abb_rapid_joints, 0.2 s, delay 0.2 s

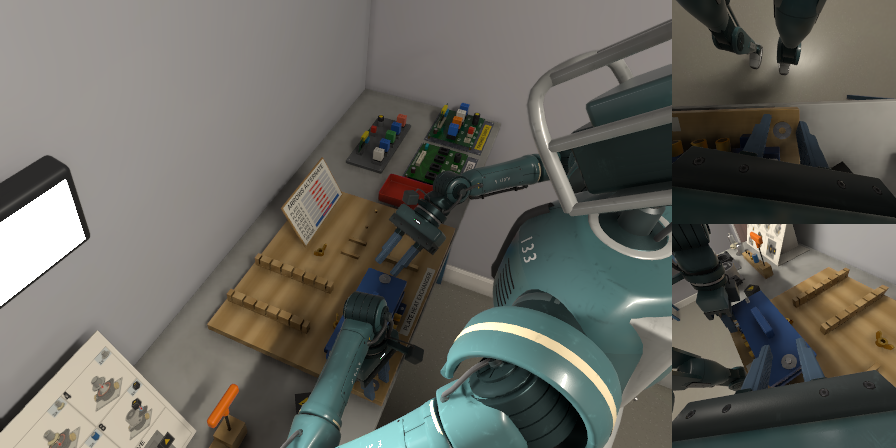R joints 33 55 -57 122 -99 41 -32, 379 -64 137, 18 79 -58, 98 -21 1, 35. L joints 42 41 -75 122 -118 96 -107, 270 131 37, -20 1 -98, 5 100 0, 36. Torso joints 505. Base. Camera 69 565 946, 41 -57 -71, -80 -60 2
T_ROB_R: MoveAbsJ [33.2,54.6,-57.2,121.5,-99.2,41.1,-31.9], vmax, fine, tool0;
T_ROB_R: g_MoveTo 34.5;
T_ROB_L: MoveAbsJ [42.1,40.7,-74.9,121.7,-118.1,95.9,-106.8], vmax, fine, tool0;
T_ROB_L: g_MoveTo 36.1;
Set_torso [504.8];
Set_base [0.0,0.0,0.0];

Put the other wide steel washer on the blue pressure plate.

T_ROB_R: MoveAbsJ [33.2,54.6,-57.2,121.5,-99.1,41.1,-32.0], vmax, fine, tool0;
T_ROB_L: MoveAbsJ [42.1,40.5,-74.9,121.1,-117.7,95.8,-107.2], vmax, fine, tool0;
T_ROB_L: g_MoveTo 0.1;
Set_base [-0.1,0.1,0.0];
